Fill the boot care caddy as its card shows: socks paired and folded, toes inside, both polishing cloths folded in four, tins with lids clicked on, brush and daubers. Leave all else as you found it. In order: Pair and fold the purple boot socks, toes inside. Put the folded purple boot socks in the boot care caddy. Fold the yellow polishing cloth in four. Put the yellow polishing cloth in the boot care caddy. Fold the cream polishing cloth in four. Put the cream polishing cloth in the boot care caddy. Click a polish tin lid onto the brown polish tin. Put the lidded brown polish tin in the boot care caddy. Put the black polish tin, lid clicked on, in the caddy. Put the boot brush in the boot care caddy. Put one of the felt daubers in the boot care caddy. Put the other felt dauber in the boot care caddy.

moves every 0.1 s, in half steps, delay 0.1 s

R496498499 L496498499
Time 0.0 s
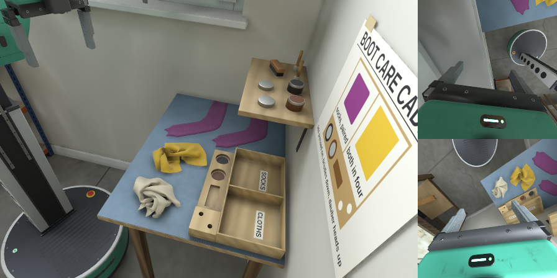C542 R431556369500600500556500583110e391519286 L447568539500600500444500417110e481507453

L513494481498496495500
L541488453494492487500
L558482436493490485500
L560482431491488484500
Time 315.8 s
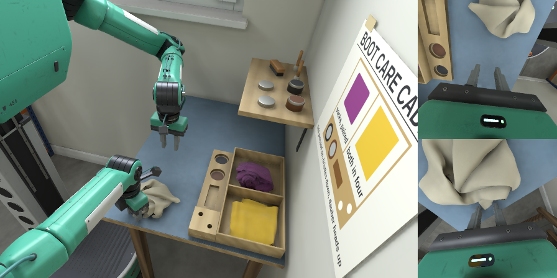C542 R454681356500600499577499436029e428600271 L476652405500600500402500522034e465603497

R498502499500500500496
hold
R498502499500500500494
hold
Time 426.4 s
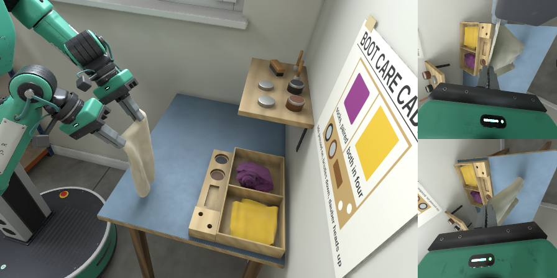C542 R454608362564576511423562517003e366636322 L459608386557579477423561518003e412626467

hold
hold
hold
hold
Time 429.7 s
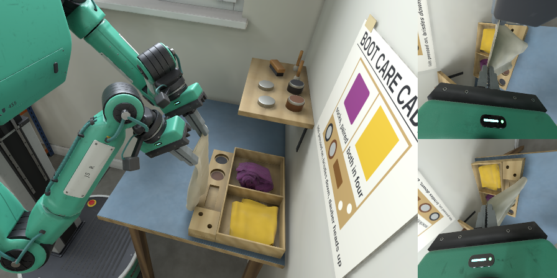C542 R501609351564576511423562516003e412636310 L506608375558579479423561517003e457626455

L495496502500500500500 B500500500
R500500500
hold
R503500499
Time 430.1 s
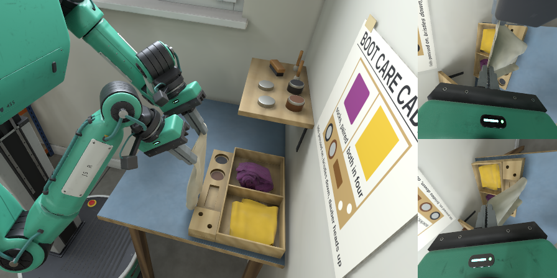C542 R500608351564576511423562516003e412636310 L505608375557579478423561518003e458625455

hold
hold
hold
hold
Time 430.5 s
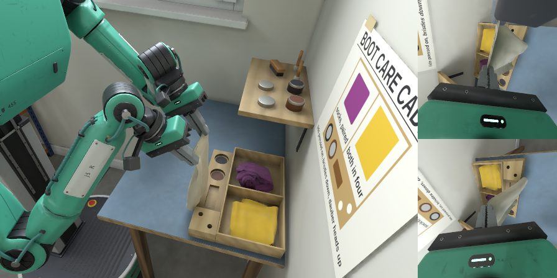C542 R500608351564576511423562516003e413636310 L505608375557579478423561518003e458625455

hold
hold
hold
hold
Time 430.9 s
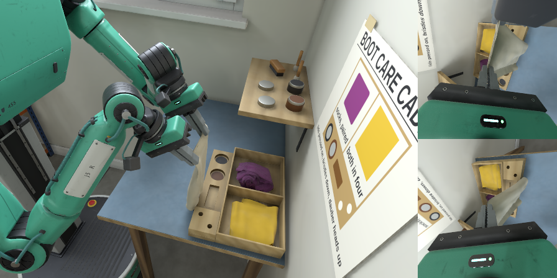C542 R500608351564576511423562516003e413636310 L505608375557579478423561517003e458625455

hold
hold
hold
hold
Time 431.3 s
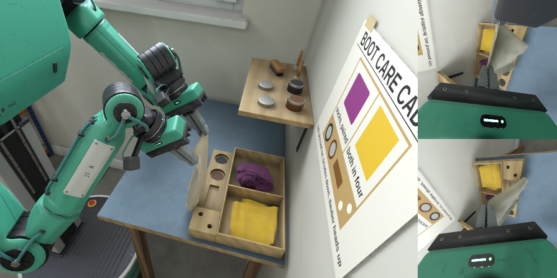C542 R500608351564576511423562516003e413636310 L505608375557579478423561517003e458626455

hold
hold
hold
hold
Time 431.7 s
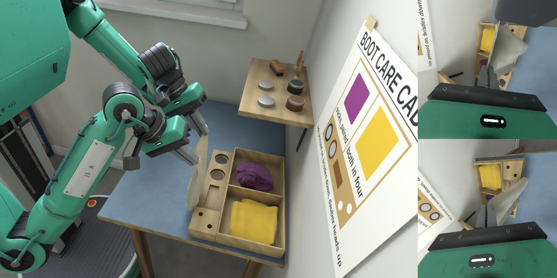C542 R500608351564576511423562516003e413636310 L505608375557579478423561517003e458626455

R507492492501500503500 L507494492
R518488485500500504500 L518490485500498504500
R529488479500500506500 L529488481500498506500
R536490477502498507500 L534490478500498506500
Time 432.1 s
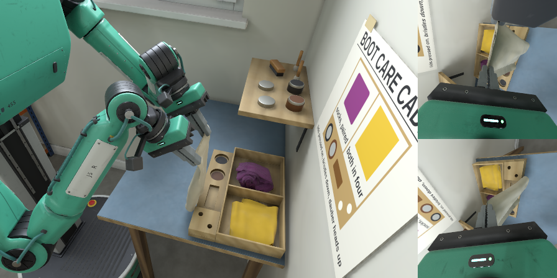C542 R502607350563577511423561516003e415634310 L506607374557579478422561517003e459624453

R537496480502498507500 L536498479500498506500
R537502482500500506500 L537504482500498504500
R536510484499500504500 L538510484500498504500
R538516484499500504500 L537516486499498504500
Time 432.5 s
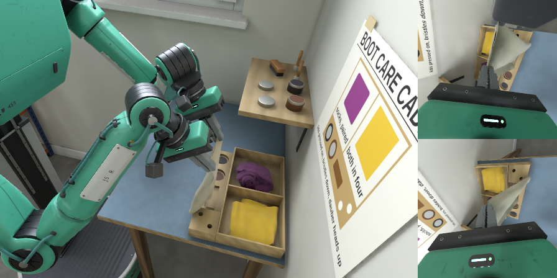C542 R511607345558581512419556515003e422630308 L516607369553582480419556516003e463621448

R538520484500500504500 L537520486499498504500
R537520486500500504500e516490504 L538522489500500504500
R536522488500500504500e515490506 L538522489
R536522490500500504500e516488504 L536520490501500503500
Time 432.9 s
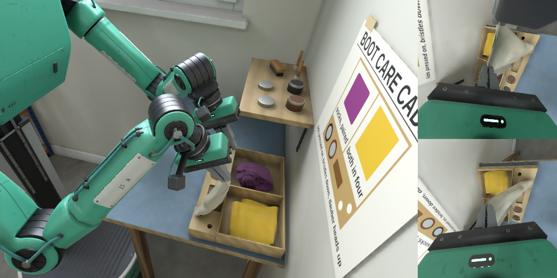C542 R520611342555583512417553515003e425627308 L525612365550584480416553515003e465619445

R534522489500500504500 L535522492502498505500
R534524489500500504500 L535524492
R534524489501500503500 L535526492501500503500
R533524491501500503500 L534524494503500503500
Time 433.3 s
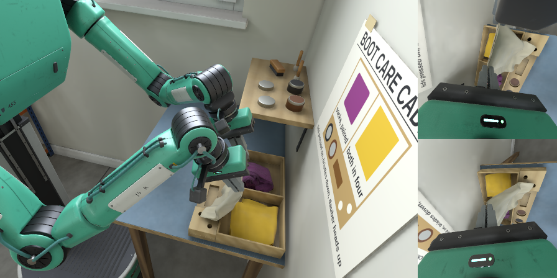C542 R528616340552584513415550515003e428625308 L532617363547586481415550515003e466617443

R535526492500502504500 L534524494503500503500
R536526490500502504500 L534526494501500503500
R535524492501500503500 L536524494501498503500
R533524491 L536522494
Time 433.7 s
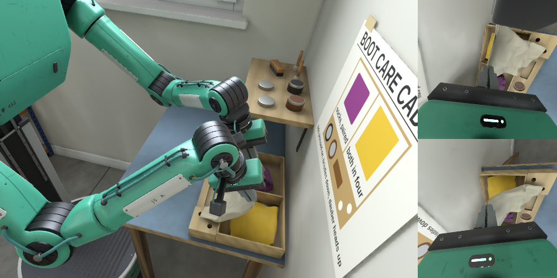C542 R538623337549586513413547516003e432622309 L542624361544588483413547516003e468614440

R535524492 L536524496500500500500
R536522494499500502500 L537524499500500500500
R536522496 L539522499500500500500
R534522495500502500500 L537520499
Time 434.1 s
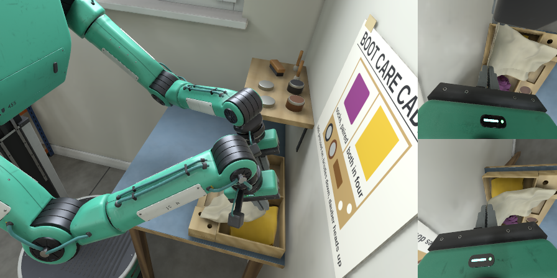C542 R546629336548587514412546516003e435619310 L550629359543589483413546516003e470611437

R527518497 L530516500502502501500
R518510498501502498500 L521510501503502499500
R507502498501502498500 L510502502
hold
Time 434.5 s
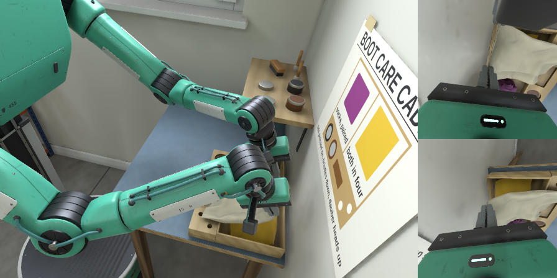C542 R553633336548587514413546517003e439616311 L558634359543589483413545517003e472608434

L499496504
L499498504
R498498499 L499498504500500500500
hold
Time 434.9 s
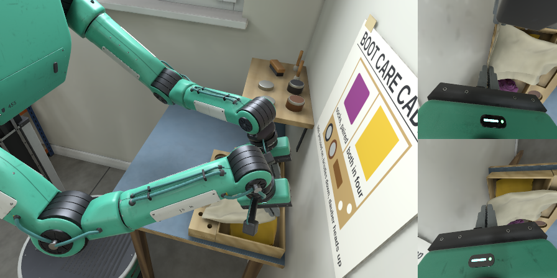C542 R553634336548586514413546518003e439616312 L558634359543589483413546518003e472608434

hold
R500494496 L500496500
R501492492498500499500 L502494494499498497500
R504490489499500497500 L505492491500498496500
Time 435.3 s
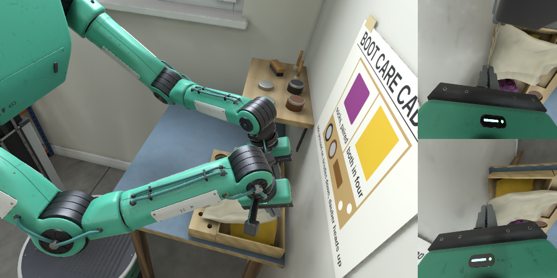C542 R554633335548586514413546517003e439616312 L559633358543589483413546517003e473608434

R507490488499498497500 L507490492
R509488488499498497500 L507488492499498497500
R509486488497500497500 L507486492
R508486490 L508486495500498496500
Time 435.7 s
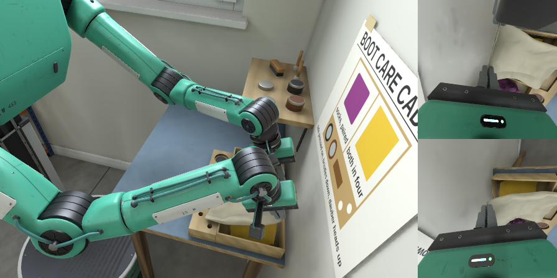C542 R556632333550586514413547516003e440614310 L560632356545588482413547516003e473606432

R507486492499500497500 L508486495
R507484494 L508486496
R507484494499500497500 L508484496501500498500
R508484495 L508484496499500497500
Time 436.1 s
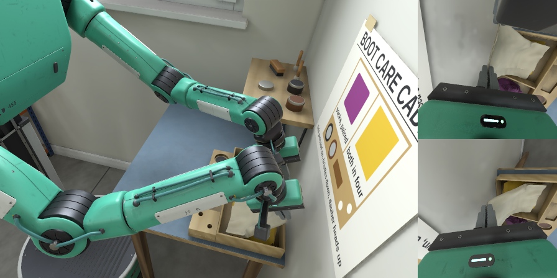C542 R558629331551585513414549516003e442612310 L563629354547587482414549515003e474604430

R508484496 L507484498499500497500
R505482498501500498500 L506482500
R504482500500500496500 L506482502501500498500
R503484499 L504484501501500496500
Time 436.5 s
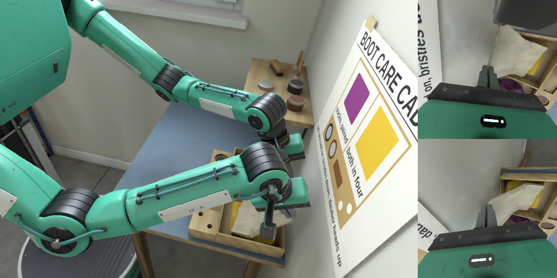C542 R560626330553584513415551515003e443610310 L565626354548586482415550515003e475602429

R500488500 L501488503
R500492500
L499496504
hold
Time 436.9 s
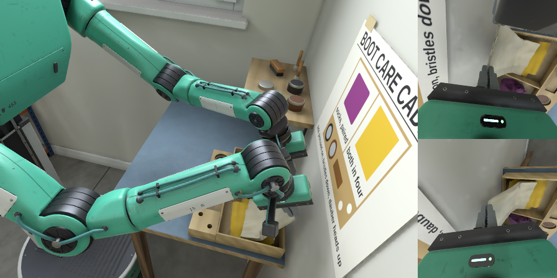C542 R561624330553584513416552515003e444609309 L565624354549585482416551516003e476601429

hold
hold
hold
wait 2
R496486500e505496508 L497486503498500499500
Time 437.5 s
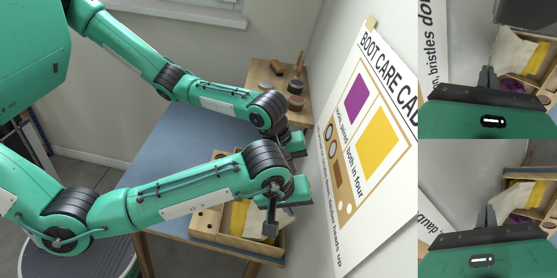C542 R561624330553583513416552515003e444609309 L566624354549585482416552516003e476601429

R493472502 L495472502
R490460503499500497500 L490462505501500498500
R487456501 L485458505
R482460502 L483462504501500498500
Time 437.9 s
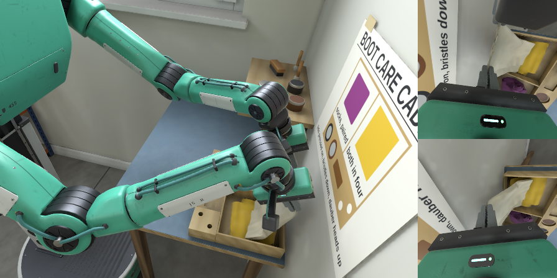C542 R560619331554583513416552515003e444609310 L565619354549585481416552515003e477601430

R482466504501502498500 L483466506
R476472506 L478472507501498498500
R470476506498500499500 L471476509
R463476508498500499500 L464478510499500497500
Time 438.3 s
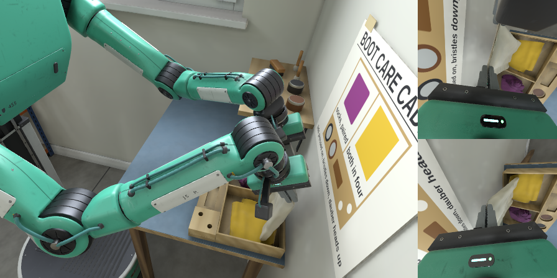C542 R556612332555582513417554516003e444610309 L561612355551584481417553515003e477601431

R460478511 L460480511
R458484510501500498500 L455482511
R456486509 L455486511
R455492511 L458492510
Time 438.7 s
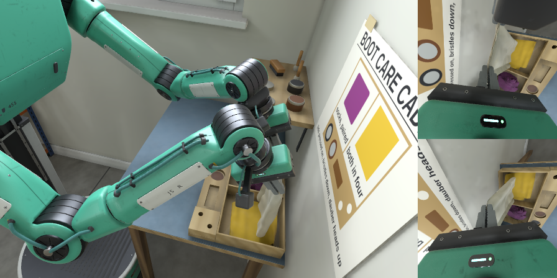C542 R548607333556582512418555515003e440613308 L553608357552583481417554515003e475604435

R456494509 L458496510
R458498510 L458498510
R458498510 L458498510e485520505
R458498510 L457500512
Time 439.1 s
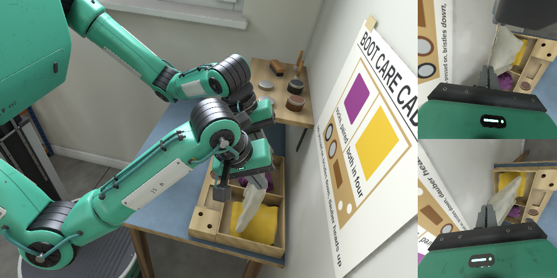C542 R538607336557581512418555515003e436618307 L542607359552583481417555515003e473608438

R458498510 L458500510501500498500
R458502510e481518506 L458500510
R460504511 L460502509
R467504509 L467506507
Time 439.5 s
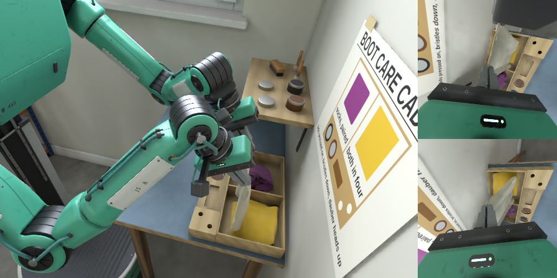C542 R529607337557582512418555515003e431622306 L533607361552583481418555515003e469613440

R476504506 L476508506
R489504502
R496500500
L497498501
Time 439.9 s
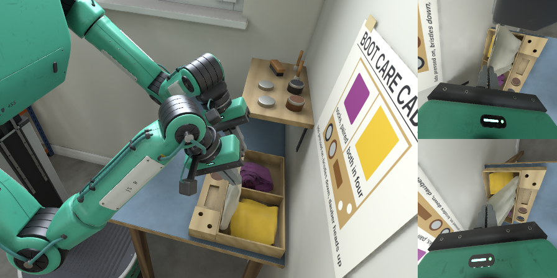C542 R525608338556582512418555515003e428625306 L529609362552583481418555515003e467616442

hold
hold
hold
hold
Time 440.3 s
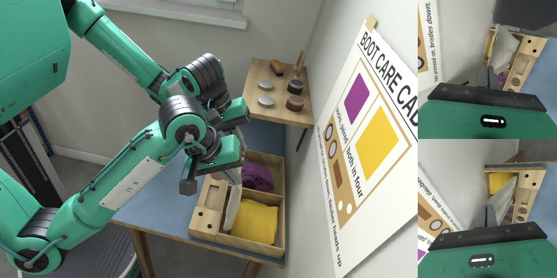C542 R525608338556582512418555515003e428625306 L529609362552583481418555515003e467616442

hold
hold
R497498501
hold
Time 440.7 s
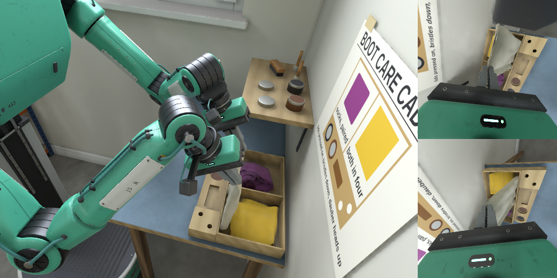C542 R525608338556582512418555515003e428625306 L529609362552583481418555515003e467616442

hold
hold
hold
hold
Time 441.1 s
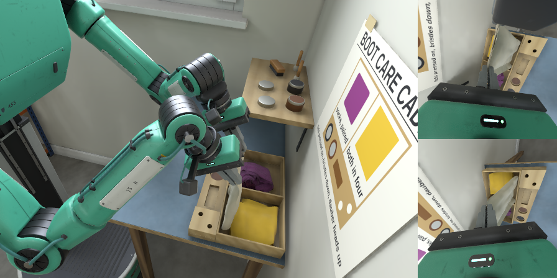C542 R525608338556582512418555515003e428625306 L529609362552583481418555515003e467616442

hold
hold
hold
hold
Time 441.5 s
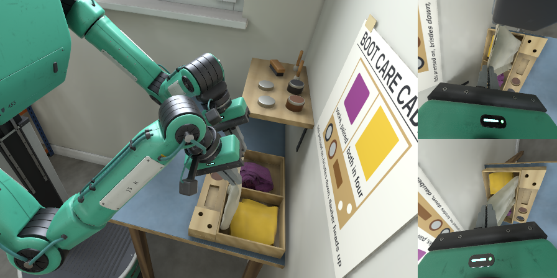C542 R525608338556582512418555515003e428625306 L529609362552583481418555515003e467616442

hold
hold
hold
hold
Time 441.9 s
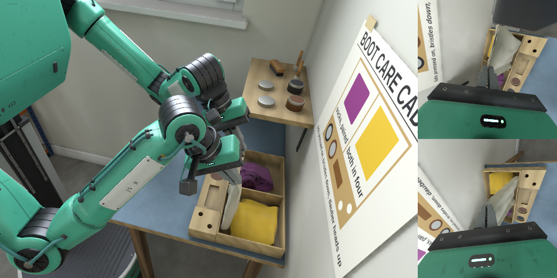C542 R525608338556582512418555515003e428625306 L529609362552583481418555515003e467616442

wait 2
R504506500 L504506500502500501500
R510516497499500502500 L511516500501500503500
R516522497 L518522498
R522522498501500503500 L522524498501500503500
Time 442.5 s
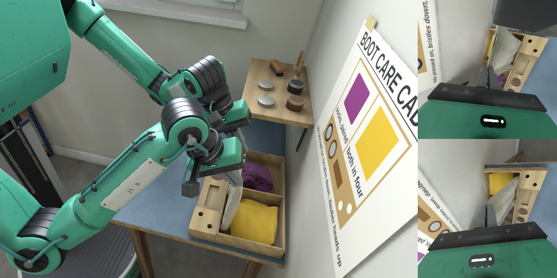C542 R526610338556582512417554515003e428625306 L530610362552584482417554515003e467615441

R527520495500500504500 L527522497500500504500
R528520493500500504500 L529518496500500504500
R529520496501500503500 L529518496
R529518496501500503500 L529518496501500503500
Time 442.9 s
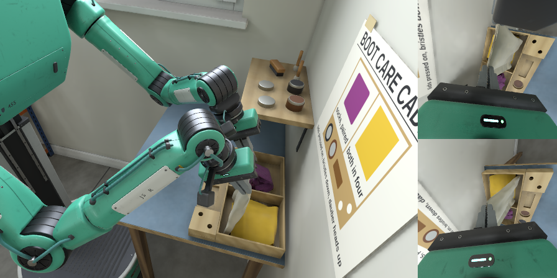C542 R533616337553584513416551515003e430623307 L537616361548586482415551515003e468614440

R527518495501500503500 L529518496
R527520495501502503500 L531518497501500503500
R527520495501502503500 L529520498
R527520495 L529520498501502503500
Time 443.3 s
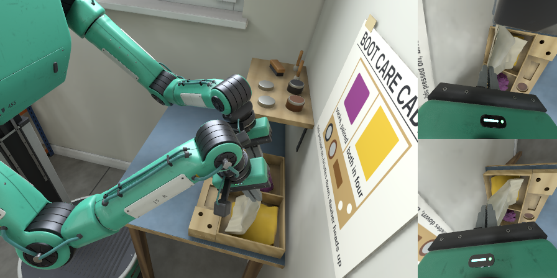C542 R539620336551585513414549516003e433621308 L543620360547587482415550516003e470612438

R525522496502502501500 L529522498
R525524496501502503500 L526522499
R525524496 L524524498501500503500
R524524498501500503500 L526524499
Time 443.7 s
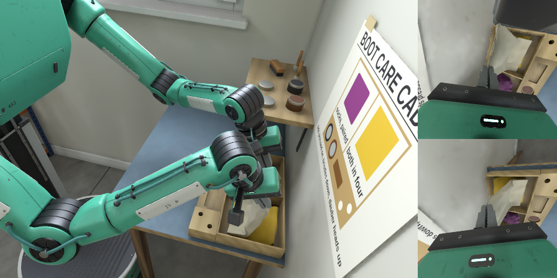C542 R546626335550586514414547518003e436618309 L551626359545588483414548517003e471610436

R522526498500500504500e518486515 L526526499501500503500
R523528496 L523528500501500503500
R520528497501500503500 L519528501501500503500
R515528499 L517528500
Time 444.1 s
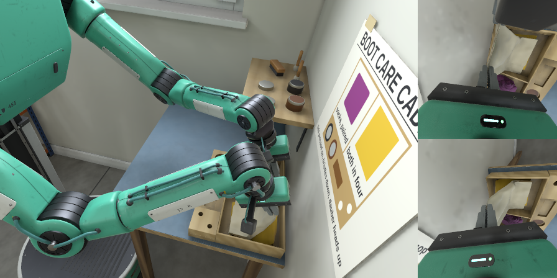C542 R552632335548587514413545518003e439616312 L557632358542589483412545518003e473608434

R511532500 L512530502500500500500
R506534500 L507532503
R504534501500502500500 L507534505500502500500
R501534503 L505534504
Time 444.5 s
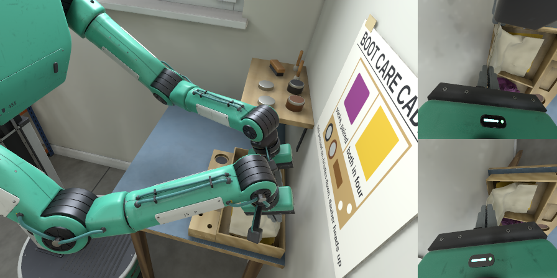C542 R556640335547587515412544518003e440615313 L561640358541589483412544518003e472607432

R499530502500502500500 L502528505
R497520501500502500500 L500520504503502499500
R496510500 L499510504
hold
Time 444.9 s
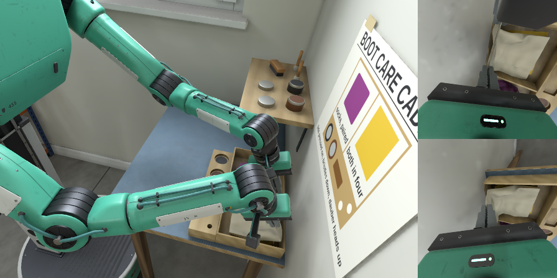C542 R557646335547587515412544519003e439616314 L562646358541590483412544520003e472608432

hold
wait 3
R496504500 L494504504
R492512504 L492514505
R490518505499500497500 L490520509501498498500
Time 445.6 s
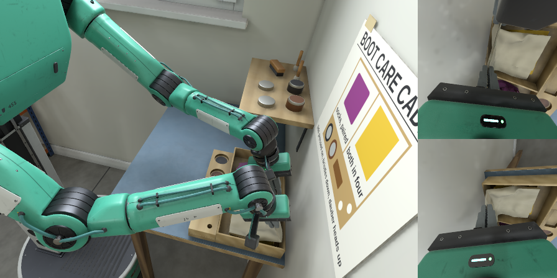C542 R557648335547587514412544520003e439617314 L562647358541590483413544520003e471609432

R487520506 L488522510
R483524506 L486524510499500497500
R483524506 L484524509
R482522508499500497500 L482522508501500498500
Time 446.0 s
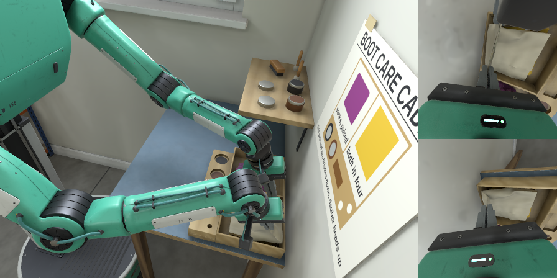C542 R554653337548587514413545519003e436620315 L559653360542589483413545519003e469612434

R480520508 L481520510501500496500
R478518507499500497500 L479520511
R476520508499500497500 L477518511499500497500
R474518507 L475520510499500497500
